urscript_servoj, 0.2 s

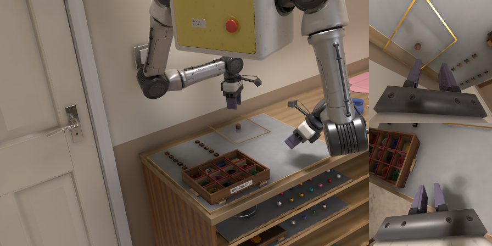R joints -13 19 -28 102 54 -74 106, 229 -71 99, -19 66 -73, 98 14 -13, 18. L joints -4 28 -26 112 23 -95 -45, 329 234 150, 0 0 -100, -98 -21 0, 40. Torso joints 602. Base. Camera -1022 -697 864, 67 60 -43, 63 -77 -11
servoj([-0.2231, 0.3318, -0.4959, 1.7772, 0.9387, -1.2887, 1.8421]) # right
rq_move(206) # right
servoj([-0.0628, 0.4899, -0.4498, 1.9565, 0.4100, -1.6632, -0.7921]) # left
rq_move(146) # left
set_torso([0.602])
set_base([0.000, 0.000, 0.0000])

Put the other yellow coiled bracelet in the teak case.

servoj([-0.1926, 0.3599, -0.4162, 1.7302, 0.9979, -1.2425, 1.8011]) # right
